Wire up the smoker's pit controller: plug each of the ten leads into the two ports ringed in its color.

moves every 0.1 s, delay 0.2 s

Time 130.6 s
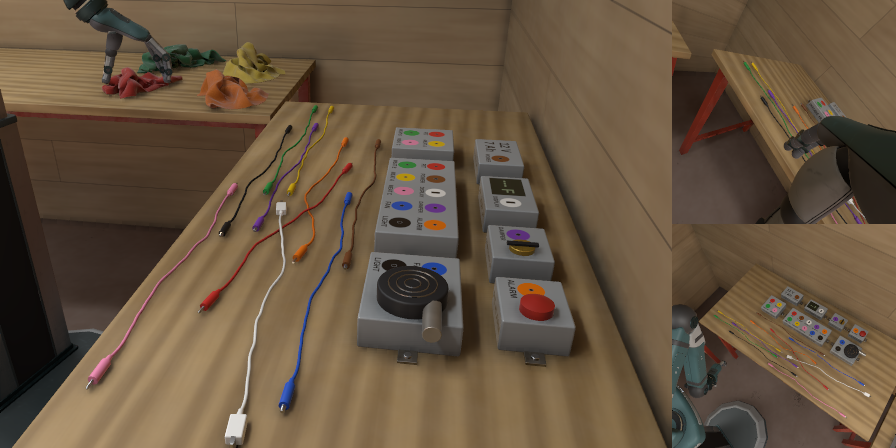C527 R397577559500600500598500522096t515488623i521606624m504606625e411447558

hold
Rm500498500
Ri498500500m500481499
Ri496500500m500456485
Ri495500500m501445462
Rm502459456
Ri498500500m502483469
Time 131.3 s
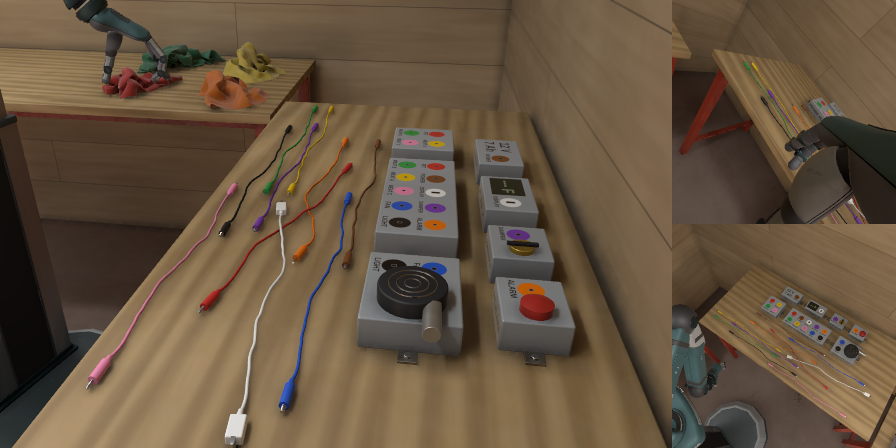C527 R397577559500600500598500522086t515488623i518605624m504572617e411447558

Rm501496487
Rm500499494
Rt500501500i499499500m500500496
R504498505500499500500t500511501i499489501m500500497
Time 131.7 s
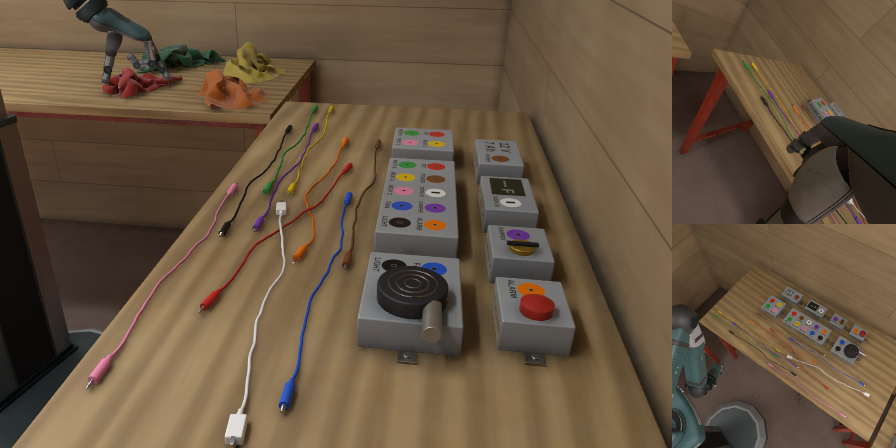C527 R397577559500600500598500522072t515488623i516605624m506544578e411447558

R510494512500497500500t500514501
R518489521501495500500t500513499i500486496
R526485529501493500500t500511493i500487489
R533482537501493500500t500513485i501486483
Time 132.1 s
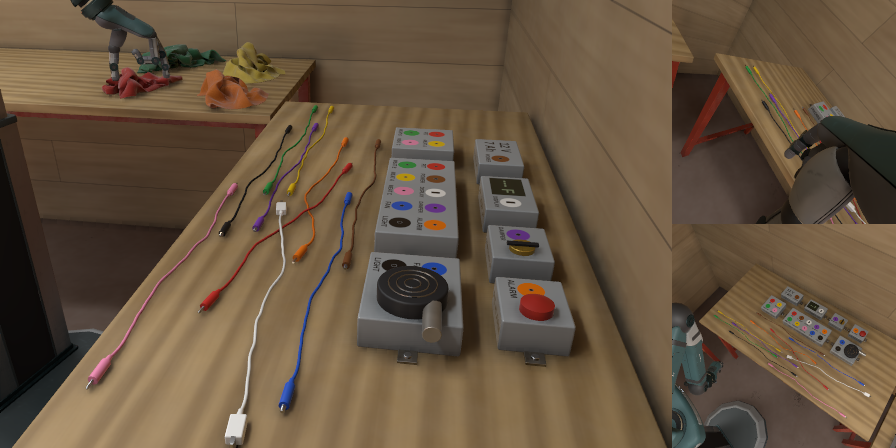C527 R400575562500600501597500525054t515499624i515594625m506544575e410444560

R537479542501493501500t500511485i501489487
R539477545501493501500t501511489i502490493
R539476546501494500500t501511495i501490499
R530473548502494500500t501508498i501495500
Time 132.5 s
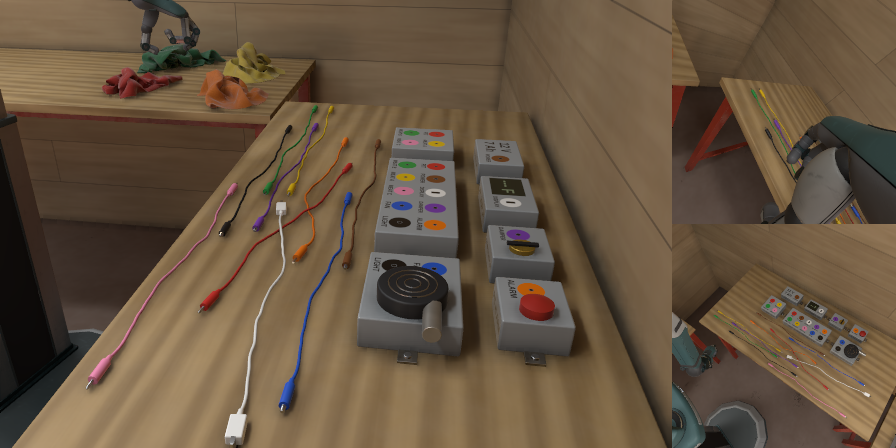C527 R414568578499600502594500535030t516515610i516576608m506544575e401429567

R517469550502493500500t501503499i501496500
R498466550502491501500
R481463547502490501500i500498500
R470463544502489501500t500503500
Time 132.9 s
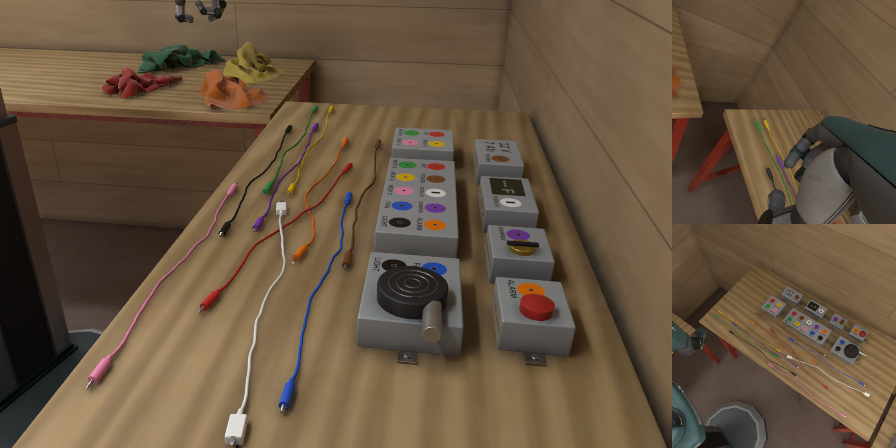C527 R425556598498600504590500544018t517524606i517569608m506544575e391418572

R466463542502489501500
R464463540502489501500t500502500i501497499m500500499
R461463539502489501500t500507497i501491496m500500497
R462466535502490502500t500503499i500497499m500500499
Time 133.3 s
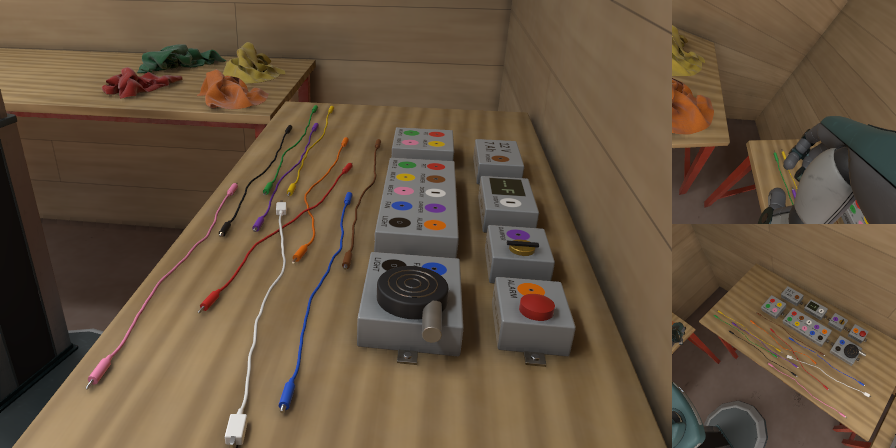C527 R413540616496600506582500558015t517526606i517567608m506544575e375406575

R465470530501491502500t500500501i499503501m500500501
R472477523501493501500
R480484517501495501500t500498501
R487491511501497501500
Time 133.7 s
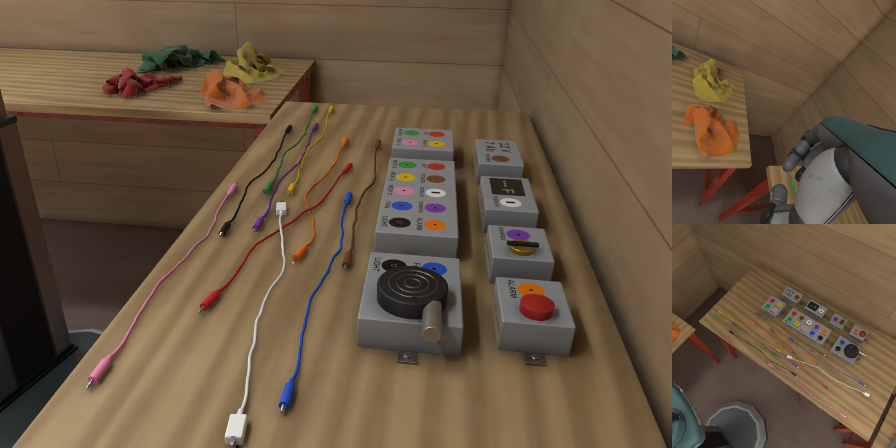C527 R399526630494600507573500569011t517528606i518565607m506544574e359396573

R494496506
R498499502
hold
hold
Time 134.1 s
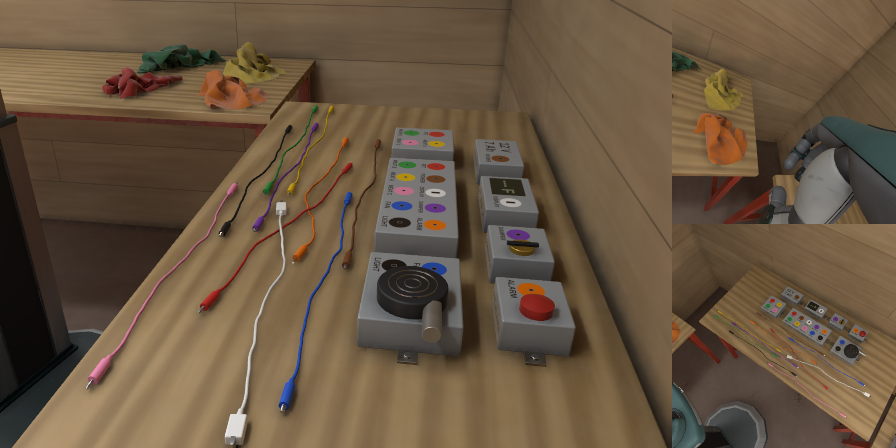C527 R394523633493599507570500571013t517527606i517567607m506544574e355394571

R499501500
R499504500e500504500
R500509500e500509500
R500513499e499514499
R500517499e499517499
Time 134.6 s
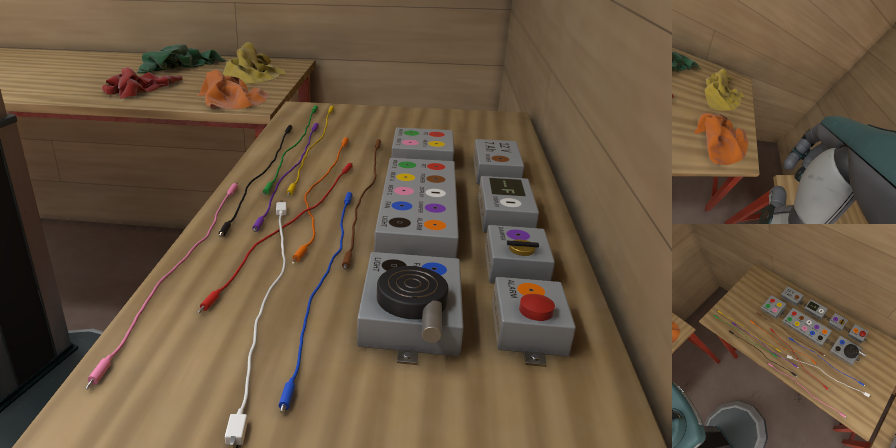C527 R394524633492599507570500571013t517527606i517567607m506544574e355395572

R500520500e500520500
R500524500e502523503
R500526500e503524504
R500524500e502522502
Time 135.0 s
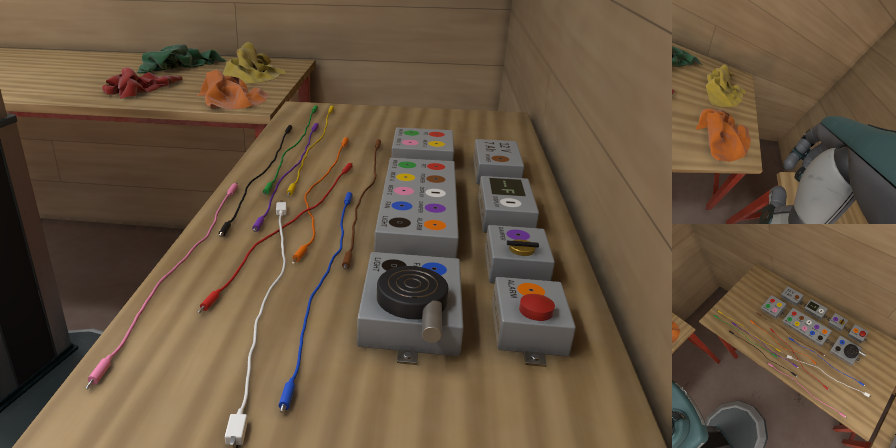C527 R394532633493599508570500571013t517527606i517567607m506544574e355402572

R500521500e500521500
R500520499e499521499
R500522499e500522500
R500521500e500522500
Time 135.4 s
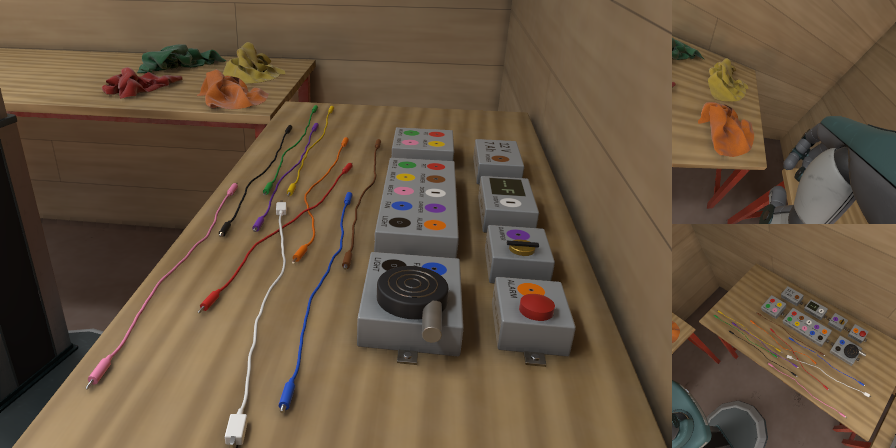C527 R394542633492599507570500571013t517527606i517567607m506544574e356411573

R500521500e500522500
R500520500e500521499
R500522499e500522500
R500522500e500522501
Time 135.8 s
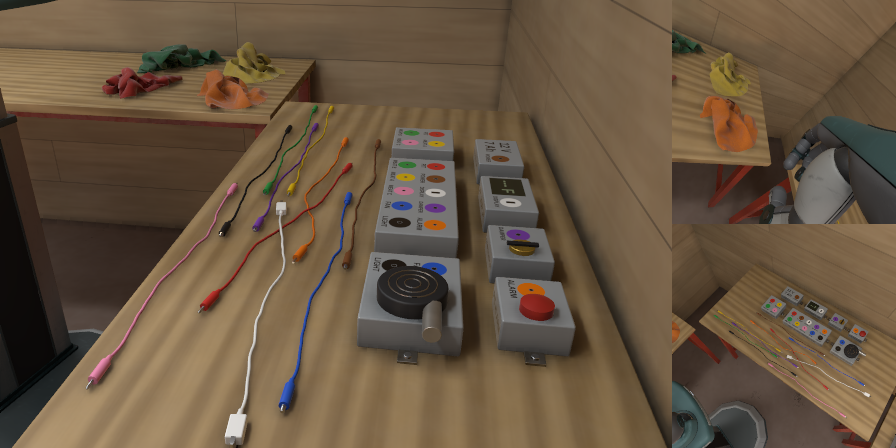C527 R394551633492599507570500571013t517527606i517567607m506544574e356420573

R500522500e500521500
R500520500e499521499
R500521500e500521499
R500522500e501522501
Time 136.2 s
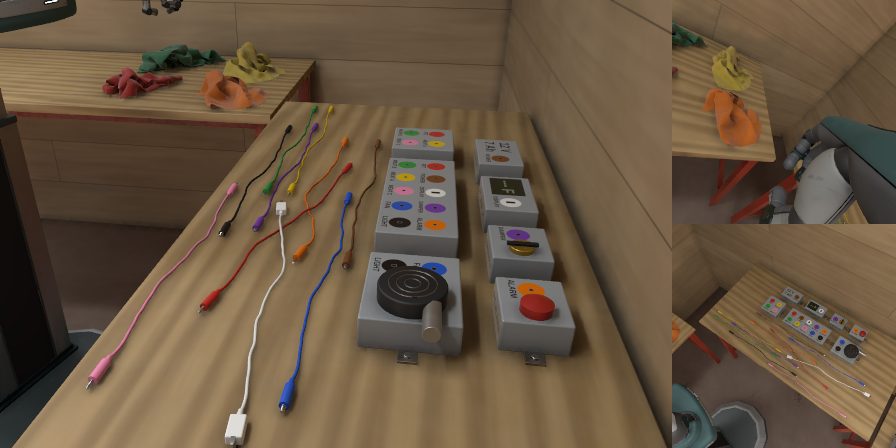C527 R394561633492599507570500571013t517527606i517567607m506544574e356430573

R500521500e500521500
R500521500e500521500
R500520499e499521499
R500522499e500522500
